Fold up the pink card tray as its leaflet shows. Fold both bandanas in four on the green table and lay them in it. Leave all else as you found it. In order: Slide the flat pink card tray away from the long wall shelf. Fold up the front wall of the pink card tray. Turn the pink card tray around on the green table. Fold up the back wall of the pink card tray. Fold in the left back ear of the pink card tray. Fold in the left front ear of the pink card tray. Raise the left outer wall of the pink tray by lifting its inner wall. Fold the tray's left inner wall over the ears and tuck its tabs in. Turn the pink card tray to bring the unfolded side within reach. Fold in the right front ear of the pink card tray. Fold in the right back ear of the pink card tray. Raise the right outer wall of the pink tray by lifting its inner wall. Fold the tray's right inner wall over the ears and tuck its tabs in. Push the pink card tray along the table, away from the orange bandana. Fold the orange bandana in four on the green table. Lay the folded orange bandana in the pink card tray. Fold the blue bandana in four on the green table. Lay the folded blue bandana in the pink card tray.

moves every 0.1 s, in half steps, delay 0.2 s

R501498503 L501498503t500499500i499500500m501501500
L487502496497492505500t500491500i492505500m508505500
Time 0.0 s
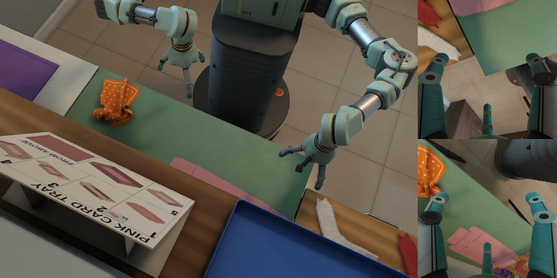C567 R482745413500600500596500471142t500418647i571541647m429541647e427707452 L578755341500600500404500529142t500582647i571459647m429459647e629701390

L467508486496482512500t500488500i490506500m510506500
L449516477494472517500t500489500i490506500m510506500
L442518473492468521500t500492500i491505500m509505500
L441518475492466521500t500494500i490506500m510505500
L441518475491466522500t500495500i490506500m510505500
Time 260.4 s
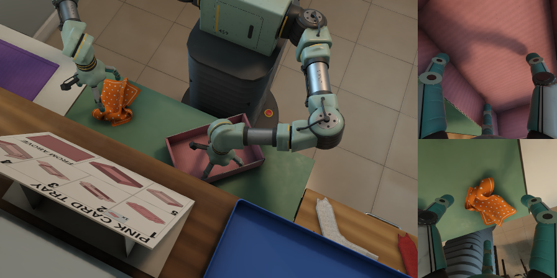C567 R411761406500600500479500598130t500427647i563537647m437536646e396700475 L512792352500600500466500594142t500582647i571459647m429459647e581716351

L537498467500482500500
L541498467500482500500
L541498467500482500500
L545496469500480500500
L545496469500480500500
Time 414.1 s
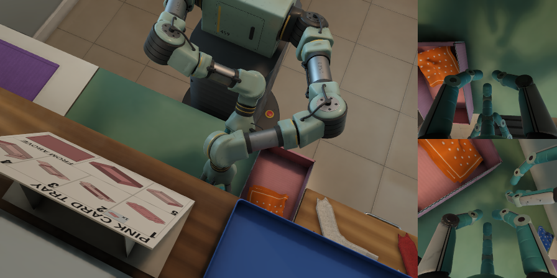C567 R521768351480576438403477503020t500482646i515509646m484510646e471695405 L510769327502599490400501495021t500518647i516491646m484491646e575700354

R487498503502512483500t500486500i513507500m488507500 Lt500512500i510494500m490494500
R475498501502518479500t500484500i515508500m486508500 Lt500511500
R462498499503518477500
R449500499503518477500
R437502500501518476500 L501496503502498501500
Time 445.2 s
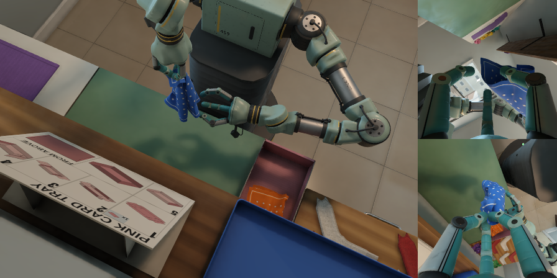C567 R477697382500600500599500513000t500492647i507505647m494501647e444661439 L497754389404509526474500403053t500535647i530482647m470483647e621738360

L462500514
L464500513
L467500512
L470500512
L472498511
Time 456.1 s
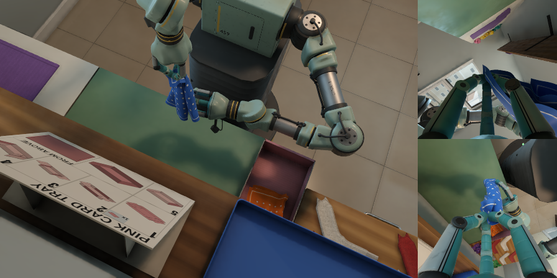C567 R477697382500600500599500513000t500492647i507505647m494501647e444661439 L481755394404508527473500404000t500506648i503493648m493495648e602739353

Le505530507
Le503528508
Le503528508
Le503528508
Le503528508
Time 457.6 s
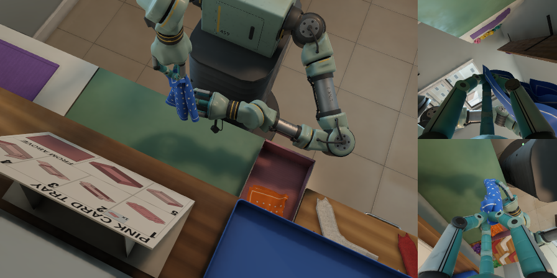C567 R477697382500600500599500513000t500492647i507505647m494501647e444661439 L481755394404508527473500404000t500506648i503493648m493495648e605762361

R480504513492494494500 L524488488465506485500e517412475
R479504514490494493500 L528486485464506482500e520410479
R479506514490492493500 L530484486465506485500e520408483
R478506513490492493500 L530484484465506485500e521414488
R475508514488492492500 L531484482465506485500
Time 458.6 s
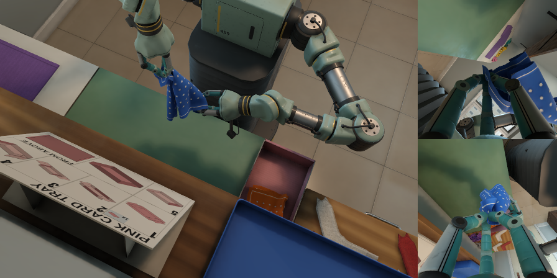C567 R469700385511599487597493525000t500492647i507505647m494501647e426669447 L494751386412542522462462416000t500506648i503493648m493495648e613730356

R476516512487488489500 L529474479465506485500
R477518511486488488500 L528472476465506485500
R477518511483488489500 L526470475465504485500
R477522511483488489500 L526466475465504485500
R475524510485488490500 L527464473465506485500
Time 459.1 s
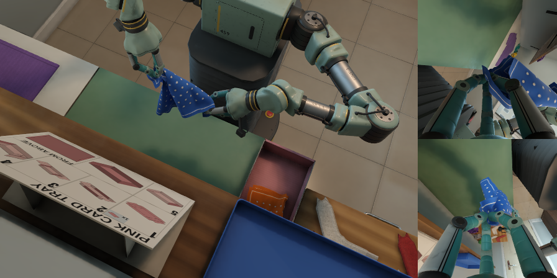C567 R464704387520595478593488534000t500492647i507505647m494501647e416678452 L501746380419557512452446431000t500506648i503493648m493495648e617717357

R476528508486488488500 L526460471465506485500
R477528506484488487500 L525456468465506485500
R476532504484488487500 L522454469465504485500
R478534504483486489500 L520452470463506484500
R480536504483486489500 L514452471463506484500
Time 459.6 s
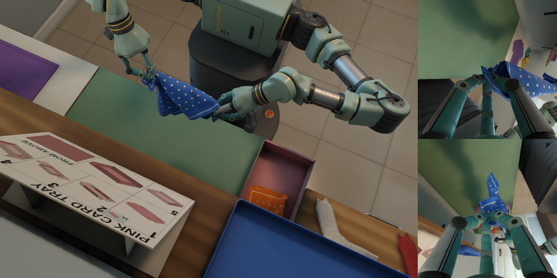C567 R458710388531590469588485545000t500492647i507505647m494501646e406689459 L507738373426568498442436449000t500506648i503493648m493496648e618706360

R483534503483486489500 L510452471465506485500
R487534500484486487500 L502454474465504485500
R490534497484486487500 L496456478465502485500
R494536495484488487500 L489456481464502487500
R496536494483488489500 L487456482464502487500
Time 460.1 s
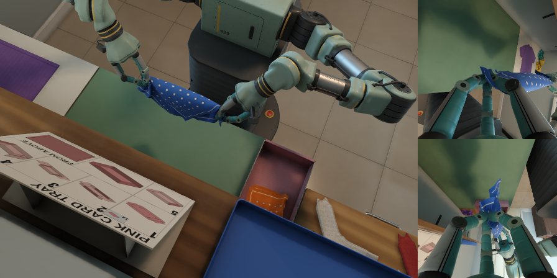C567 R454718388543582462581483556000t500492647i507505647m494501646e399702466 L510728365435574481432433471000t500506648i503493648m493496648e616695362

R498536495483486489500 L485456481463502488500
R501536494481486488500 L486456479463502488500
R501538494484486487500m530485473 L486456479463502488500
R502536492484488487500 L487460482463502488500
R502534492484488487500 L486462484463502488500
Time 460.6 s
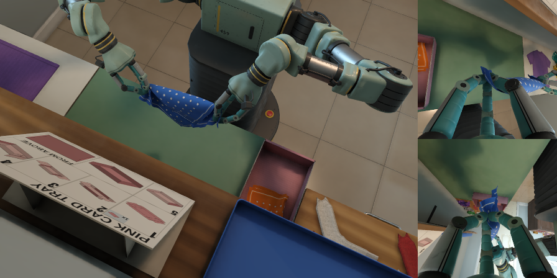C567 R453727386555572457573484566000t500492647i507505647m494501646e396714470 L507718360442572461425435491000t500506648i503493648m493496648e608684364

R502532492483488489500 L487466485463502488500
R504530493483488489500 L487470487463502488500
R504528493485488490500 L489474490463502488500
R506524492485488490500 L491478491463502488500
R506524492485488490500 L490480493463502488500
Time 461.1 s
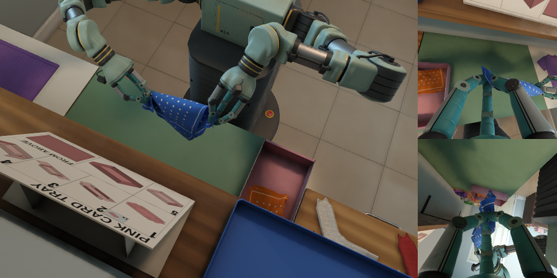C567 R454735384565560454565487575000t500492647i507505647m494501646e395724473 L504710355449564443418443510000t500506648i503493648m493496648e601676366

R508522493486488488500 L490482493463502488500
R509520491487488489500 L491484496463502488500
R509518491487490491500 L491484496463502488500
R511516492487490491500 L493486496463502488500
R511516492487490491500 L492488498463502488500
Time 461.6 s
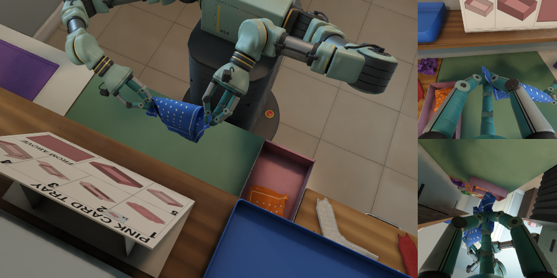C567 R455740382575549455556490582000t500492647i507505647m494501646e395733474 L501706352453550427414457526000t500506648i503493648m493496648e593671368

R511516492488490492500 L492490498463502488500
R511514492488492492500 L494492499464502487500
R513512493488492492500 L494494499464502487500
R513510493490492493500 L496494500463502488500
R513508493489492495500 L495496502463502488500
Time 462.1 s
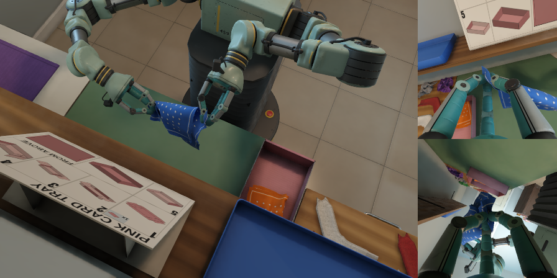C567 R457744380581539456549495587000t500492647i507505647m494501646e396739472 L499703351456532416411475537000t500506648i503493648m493496648e586668370

R513506493491492496500 L496496500463500488500
R512506495491494496500 L497498501465500489500e463508497
R508504497496496496500 L499498502475502492500
L502500501487502496500
hold
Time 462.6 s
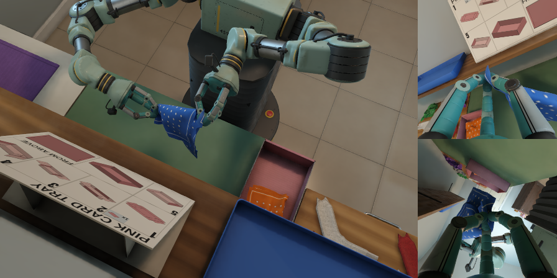C567 R459746378585532459544499590000t500492647i507505647m494501646e398744470 L497702351457511410409495542000t500506648i503493648m493496648e577666372

hold
hold
hold
hold
R504498500
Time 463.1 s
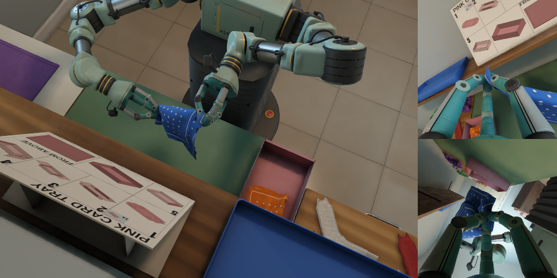C567 R460747378586530459543499590000t500492647i507505647m494501646e398745469 L497702350457507410410500543000t500506648i503493648m493496648e576667371

R505496498 L506498501
R507496499
hold
hold
hold
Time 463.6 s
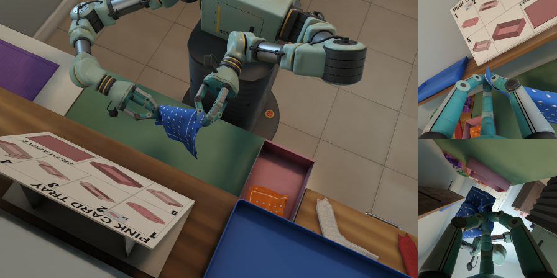C567 R460747377586530459543499590000t500492647i507505647m494501646e398745469 L497702350457507410410500543000t500506648i503493648m493496648e576667371

R502498501
hold
Rt500526483m530485474
R507502499t500517488i478486482m521490482
R511506496t500496497i499499495m499503495
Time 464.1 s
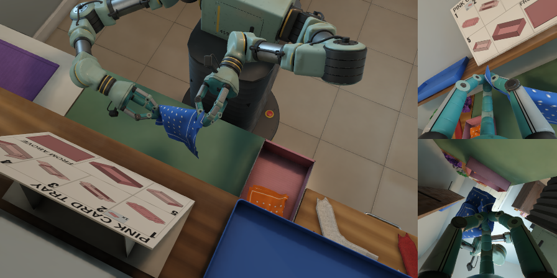C567 R460747377586530459543499590000t500492647i507505647m494501646e398745469 L497702350457507410410500543000t500506648i503493648m493496648e576667371

R514510494t500484500i517509500m482513500
R513510493t500478500i520511500m478516501
R504506497t500478502i522512502m478516503
R493502501t500489500i511506501m489507501
R480498508i503502501m497502501
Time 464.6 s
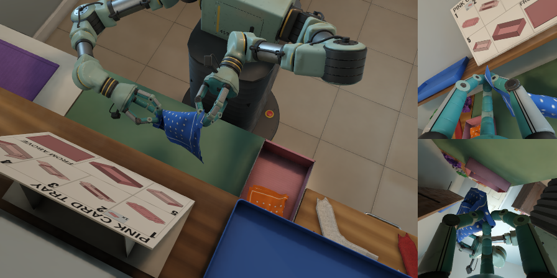C567 R462749376586530459543499590024t500480646i517510646m483509645e398747468 L497702350457507410410500543000t500506648i503493648m493496648e576667371

R472498511
R466498514
R464498513
R467496512t500500501
R472496511
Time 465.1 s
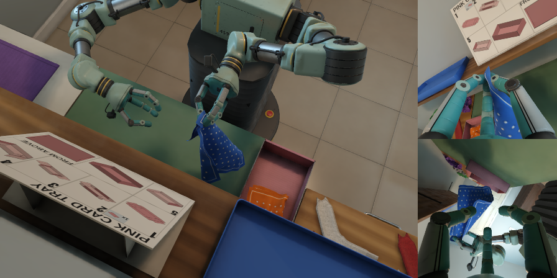C567 R457749377586530459543499590047t500469646i527516647m473516647e398746470 L497702350457507410410500543000t500506648i503493648m493496648e576667371

R483496507
hold
hold
hold
hold
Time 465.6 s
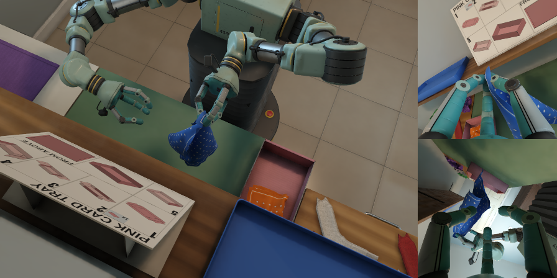C567 R451749379586530459543499590047t500469647i527516647m473516647e397746472 L497702350457507410410500543000t500506648i503493648m493496648e576667371

hold
hold
hold
hold
hold
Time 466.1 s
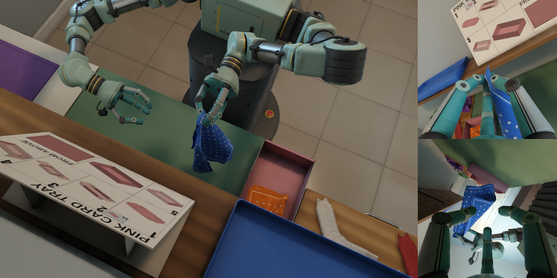C567 R451749379586530459543499590047t500469647i527516647m473516647e397746472 L497702350457507410410500543000t500506648i503493648m493496648e576667371

hold
hold
hold
hold
hold
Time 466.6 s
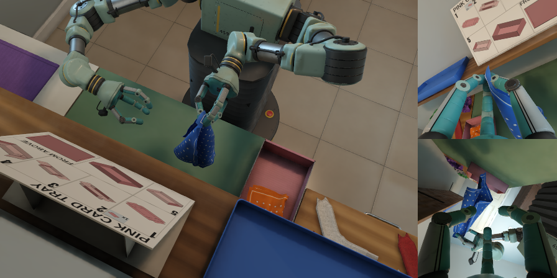C567 R451749379586530459543499590047t500469647i527516647m473516647e397746472 L497702350457507410410500543000t500506648i503493648m493496648e576667371

hold
hold
hold
hold
hold
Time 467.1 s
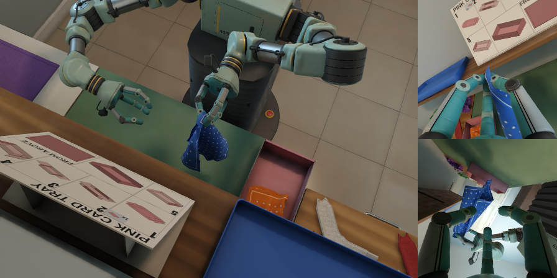C567 R451749379586530459543499590047t500469647i527516647m473516647e397746472 L497702350457507410410500543000t500506648i503493648m493496648e576667371

hold
hold
hold
hold
hold
